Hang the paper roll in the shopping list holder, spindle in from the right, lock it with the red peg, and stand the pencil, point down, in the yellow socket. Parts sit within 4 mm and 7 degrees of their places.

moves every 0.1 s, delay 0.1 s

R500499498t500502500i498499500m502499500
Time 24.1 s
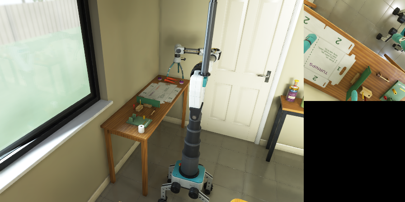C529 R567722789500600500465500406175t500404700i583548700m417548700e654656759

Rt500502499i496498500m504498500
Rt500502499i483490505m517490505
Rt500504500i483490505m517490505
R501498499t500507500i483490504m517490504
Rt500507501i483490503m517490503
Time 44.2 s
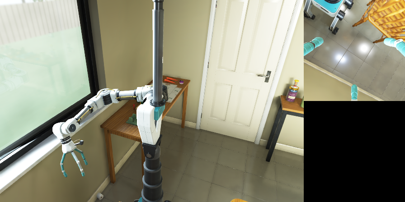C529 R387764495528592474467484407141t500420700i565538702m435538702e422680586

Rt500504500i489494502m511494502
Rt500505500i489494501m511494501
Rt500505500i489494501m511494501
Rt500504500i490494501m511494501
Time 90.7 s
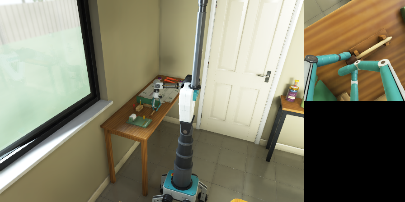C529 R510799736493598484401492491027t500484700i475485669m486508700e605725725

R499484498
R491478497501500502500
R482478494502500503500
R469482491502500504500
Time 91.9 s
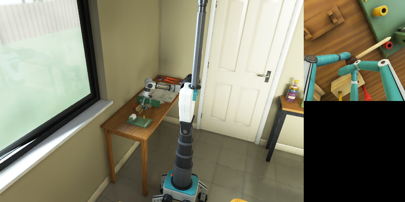C529 R477791728480598490403479490028t500484700i475485669m486508700e581735722

R481504494
R489503496501500502500
hold
R499499498
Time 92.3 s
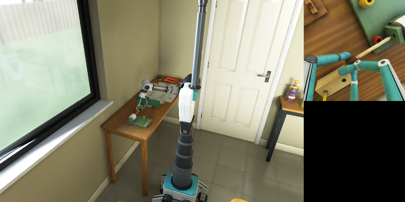C529 R470793727477597492403476490028t500484700i475485669m486508700e577737721

hold
hold
R501499499498499501500
R501499498497498501500
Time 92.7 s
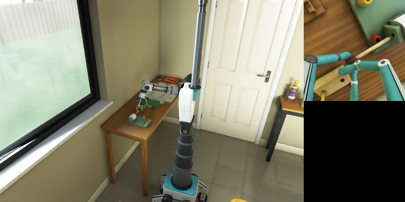C529 R470793727477597492403476490028t500484700i475485669m486508700e577737721

R500499496497498501500
R498499493
R496499490
R496498489
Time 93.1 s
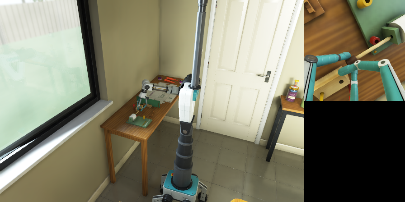C529 R470793725476596488404475489028t500484700i475485669m486508700e577737720

R495498486
R493498482
R491499478
R489499475
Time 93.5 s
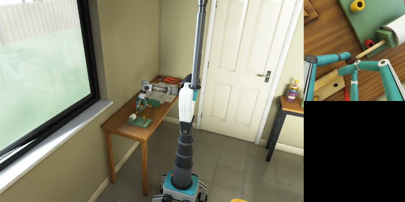C529 R468793721476596488404475489028t500484700i475485669m486508700e575738719

R489499474
R489498474
R491498477
R492498480
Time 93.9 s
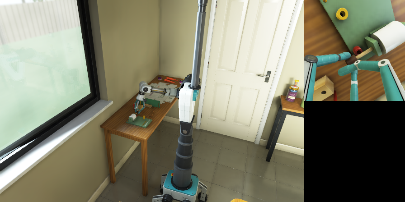C529 R464793712476596488404475489028t500484700i475485669m486508700e571741716

R494498484
R494499485
R494499486
R495498487e493505494
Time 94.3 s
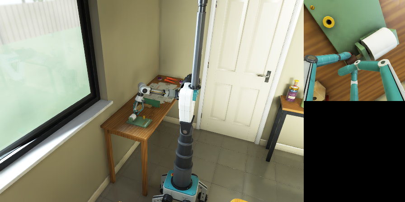C529 R462793707476596488404475489028t500484700i475485669m486507700e568742714

R497498490
hold
hold
hold
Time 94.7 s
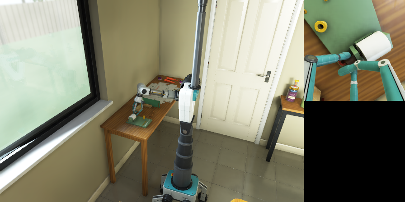C529 R460793704476596488404475489028t500484700i475485669m485507700e567744713

Rt500495499m494504500
Rt500496498m495503499
Rt500496498
R500499499t500492500m494504500
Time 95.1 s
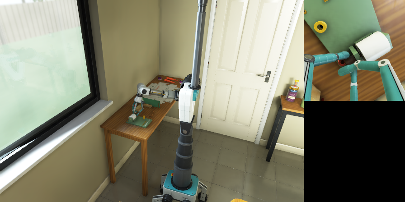C529 R460793704476596488404475489034t500480698i475485669m481510699e567744713

Rt500493501m496503500
Rt500495502
hold
hold
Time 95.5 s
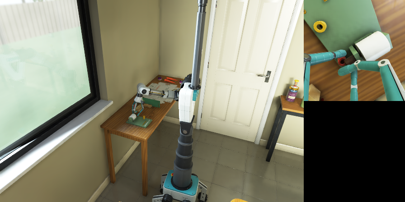C529 R460793704476596488404475489042t500473699i475485669m477513699e567744713

Rm500501500
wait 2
R501491499t500502500i546527531m502499500
R500482500501499500500
R499474507502494499500t500502500
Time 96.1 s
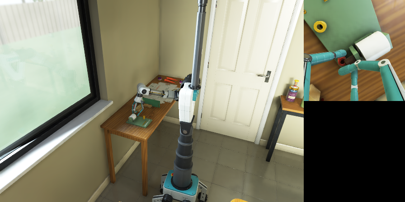C529 R460791704476596488404475489028t500474700i492495685m478513699e567743714

R497474514503488497500i526515510
R494477526504483495500i516509504
R493481535505480495500i509505502
R494487541506479495500i498499499
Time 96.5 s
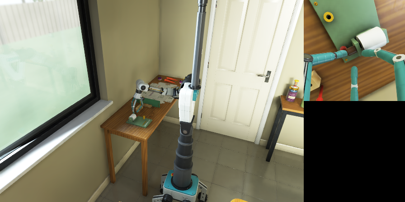C529 R459783711481598489406479474040t500475700i526515701m479512699e560736718

R494490543506479495500i495497499
R494492544506479495500
R493493544506478495500
R494495543506478495500
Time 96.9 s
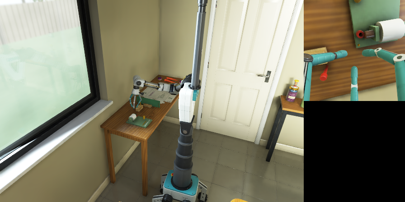C529 R457781726490599491414487450037t500475700i522513700m479512699e553728721

R494496542507479495500
R494498539506480495500
R495499536506482496500
R496502528505486497500
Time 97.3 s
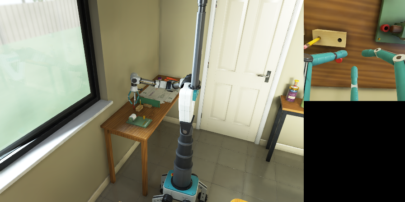C529 R456780739496600496427494432037t500475700i522512700m479512699e547723722

R498504521504491498500
R500503511502495499500
hold
hold
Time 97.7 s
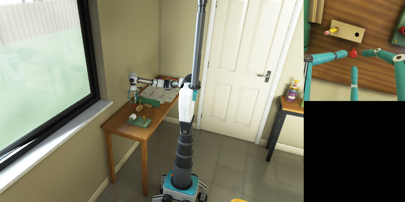C529 R455782748500600499437500423037t500475700i522512700m479512699e543719722

hold
R501505499
R501511499
R501517498
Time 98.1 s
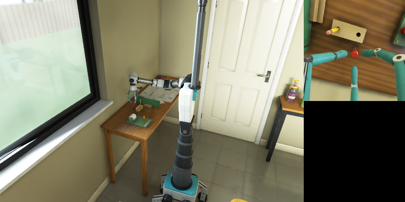C529 R455783749500600500437500422037t500475700i522512700m479512699e543720722

R501517498
R501516498501500500500
R501513499
R501508499
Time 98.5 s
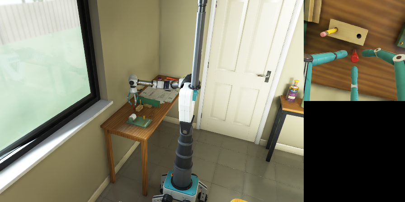C529 R455790748500600500437500422037t500475700i522512700m479512699e543722721

hold
hold
hold
Rt500506500i493496500m505497501
Ri494497500
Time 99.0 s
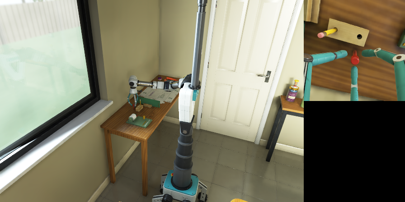C529 R455791749500600500437500422037t500476700i522512700m479512699e543722720

Rt500506500i494497500m505497501
Rt500507500i493496500m507496500
Ri493496500m507496500
Rm506497499
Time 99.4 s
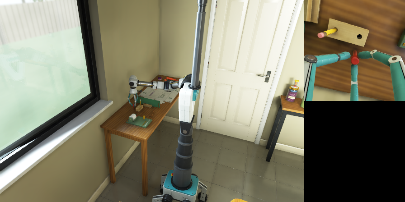C529 R455791749500600500437500422016t500486700i512507700m487507700e543722721

Ri496498499m505497499
Rt500503499i494497498m507496498
Rt500504499i492496497m510495497
Rt500505499i491495497m511494496
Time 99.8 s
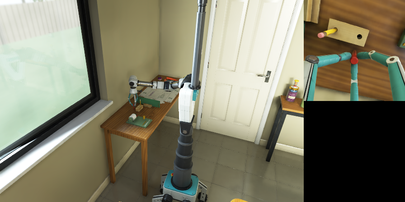C529 R455791749500600500437500422014t500486700i512506700m489506700e543722721

Rt500506498i490495496m511494496
Rt500507498i489495496
hold
hold
